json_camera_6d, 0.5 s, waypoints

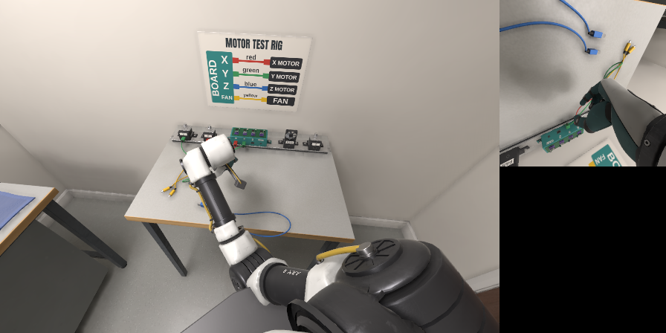R -67 -12 742, 40 -21 89, -72 54 45, 12, tips 15 28 124, 15 66 125, 6 43 74, -10 40 66, -22 39 59. Base. Head -34 45. Camera 631, 2 -69 -72
{"arm": {"position": [-0.067, -0.012, 0.742], "rotation": [0.570, 0.819, -0.067, -0.717, 0.536, 0.446], "gripper": 0.012, "thumb": [0.015, 0.028, 0.124], "index": [0.015, 0.066, 0.125], "middle": [0.006, 0.043, 0.074], "ring": [-0.010, 0.040, 0.066], "little": [-0.022, 0.039, 0.059]}, "base": [0.000, 0.000, 0.000], "head": [-0.598, 0.777]}

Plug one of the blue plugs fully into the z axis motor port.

{"arm": {"position": [-0.101, 0.016, 0.702], "rotation": [0.663, 0.747, 0.056, -0.745, 0.665, -0.049], "gripper": 0.013, "thumb": [0.015, 0.027, 0.124], "index": [0.015, 0.067, 0.125], "middle": [0.006, 0.044, 0.074], "ring": [-0.010, 0.040, 0.066], "little": [-0.021, 0.039, 0.059]}, "base": [0.000, 0.000, 0.000], "head": [-0.598, 0.777]}
